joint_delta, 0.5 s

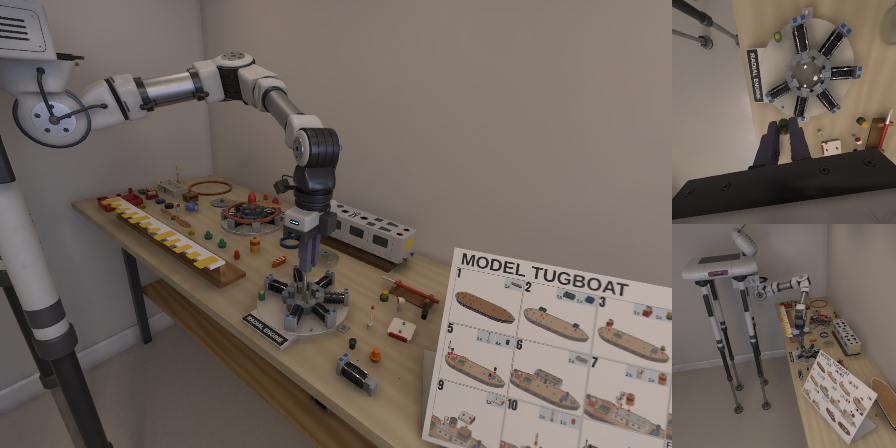R joints 15 106 104 101 76 74 -32, 460 -457 166, -1 1 -100, 99 16 -1, 15. Torso joints 670. Base. Camera 40 -805 501, 75 52 -41, 60 -80 8

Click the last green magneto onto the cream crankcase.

R560412584440582429467493 B500500500
